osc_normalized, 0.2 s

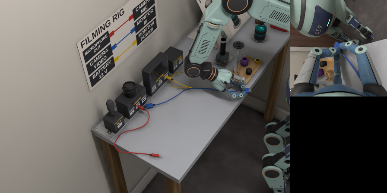R 248 52 37, -81 -15 -57, 56 10 -82, 7, tips 0 -4 139, 15 2 144, -15 2 144. Base. Camera 233 1287 1309, 24 -64 -73, -96 -25 -9

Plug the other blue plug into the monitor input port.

[-0.001, -0.001, 0.068, 0.000, 0.000, 0.000, 0.78, 0.000, 0.000, 0.007, 0.000, 0.006, 0.000, 0.000, 0.006, -0.006, 0.000, 0.000, 0.000]
